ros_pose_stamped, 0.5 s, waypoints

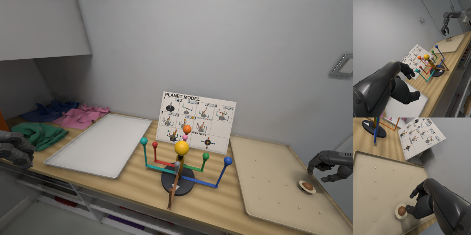R 195 -673 879, 0 0 -100, 96 28 0, 11, tips 15 28 124, 15 65 126, 6 43 74, -10 40 66, -21 39 60. L 374 168 1079, 16 -39 -91, -33 84 -42, 42, tips 15 -18 124, 24 -75 125, 6 -75 125, -10 -40 66, -22 -39 59. Base. Head -23 23. Camera 168 -37 1276, 77 -36 -53, -38 -92 7
right_pose: {position: {x: 0.1948, y: -0.6735, z: 0.8790}, orientation: {x: 0.600, y: 0.800, z: -0.001, w: 0.002}}
right_gripper: {position: 0.0112}
right_thumb: {thumb_x: 0.0151, thumb_y: 0.0280, thumb_z: 0.1244}
right_index: {index_x: 0.0154, index_y: 0.0649, index_z: 0.1258}
right_middle: {middle_x: 0.0064, middle_y: 0.0434, middle_z: 0.0744}
right_ring: {ring_x: -0.0097, ring_y: 0.0398, ring_z: 0.0659}
right_little: {little_x: -0.0214, little_y: 0.0390, little_z: 0.0597}
left_pose: {position: {x: 0.3739, y: 0.1679, z: 1.0788}, orientation: {x: -0.183, y: 0.959, z: -0.212, w: 0.042}}
left_gripper: {position: 0.0417}
left_thumb: {thumb_x: 0.0152, thumb_y: -0.0184, thumb_z: 0.1244}
left_index: {index_x: 0.0235, index_y: -0.0750, index_z: 0.1253}
left_middle: {middle_x: 0.0062, middle_y: -0.0753, middle_z: 0.1252}
left_ring: {ring_x: -0.0099, ring_y: -0.0403, ring_z: 0.0656}
left_little: {little_x: -0.0216, little_y: -0.0394, little_z: 0.0593}
base: {forward: 0.0000, left: 0.0000, turn_left: 0.000}
head: {pan: -0.398, tilt: 0.399}

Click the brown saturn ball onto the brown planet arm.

right_pose: {position: {x: 0.1892, y: -0.6939, z: 0.8261}, orientation: {x: 0.613, y: 0.790, z: 0.001, w: -0.002}}
right_gripper: {position: 0.0199}
right_thumb: {thumb_x: 0.0151, thumb_y: 0.0221, thumb_z: 0.1243}
right_index: {index_x: 0.0150, index_y: 0.0705, index_z: 0.1258}
right_middle: {middle_x: 0.0063, middle_y: 0.0434, middle_z: 0.0744}
right_ring: {ring_x: -0.0097, ring_y: 0.0398, ring_z: 0.0660}
right_little: {little_x: -0.0212, little_y: 0.0390, little_z: 0.0599}
left_pose: {position: {x: 0.3737, y: 0.1674, z: 1.0788}, orientation: {x: -0.183, y: 0.959, z: -0.212, w: 0.042}}
left_gripper: {position: 0.0423}
left_thumb: {thumb_x: 0.0154, thumb_y: -0.0185, thumb_z: 0.1244}
left_index: {index_x: 0.0235, index_y: -0.0758, index_z: 0.1258}
left_middle: {middle_x: 0.0062, middle_y: -0.0761, middle_z: 0.1252}
left_ring: {ring_x: -0.0099, ring_y: -0.0402, ring_z: 0.0653}
left_little: {little_x: -0.0213, little_y: -0.0394, little_z: 0.0587}
